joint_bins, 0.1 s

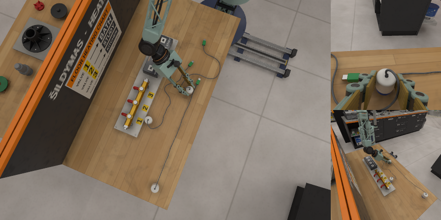R joints 20 60 98 66 53 29, 851 -38 45, 19 70 -68, 96 -26 0, 40. Torso joints 155. Camera 1163 -46 1119, -14 -6 -99, -38 93 0

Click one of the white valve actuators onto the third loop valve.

128 126 129 127 128 129 43 128
